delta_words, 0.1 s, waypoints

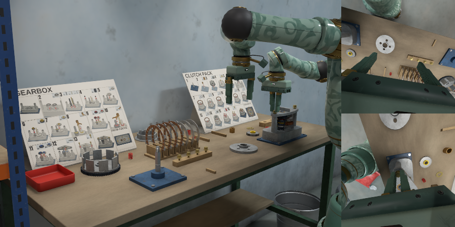R 431 323 1530, 0 100 -1, -70 1 71, 12. L 252 248 1361, -1 100 0, -74 0 -67, 110. Base. Camera 466, 0 22 98, 100 0 0

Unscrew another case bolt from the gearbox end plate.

R away 1 cw 1 open 10 L down 1 away 1 tipaway 0 B500500500
